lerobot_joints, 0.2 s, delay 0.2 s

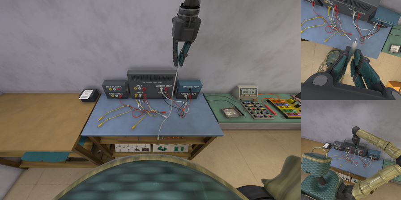R joints 144 43 68 116 -54 -88 66, 565 -124 489, 9 -1 -100, 0 -100 1, 11. Torso joints 583. Base. Head 0 46. Camera 131 -1 682, 70 0 -72, 0 -100 0
{"j1.pos": 143.6, "j2.pos": 42.6, "j3.pos": 68.2, "j4.pos": 116.3, "j5.pos": -54.0, "j6.pos": -88.1, "j7.pos": 66.1, "grip.pos": 10, "t1.pos": 582.7, "forward.pos": 0.0, "left.pos": 0.0, "turn_left.pos": 0.0, "pan.pos": -0.2, "tilt.pos": 45.9}

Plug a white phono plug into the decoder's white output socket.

{"j1.pos": 142.4, "j2.pos": 41.4, "j3.pos": 68.0, "j4.pos": 117.0, "j5.pos": -54.8, "j6.pos": -85.7, "j7.pos": 67.1, "grip.pos": 0, "t1.pos": 582.3, "forward.pos": 0.0, "left.pos": 0.0, "turn_left.pos": 0.0, "pan.pos": -0.2, "tilt.pos": 45.9}
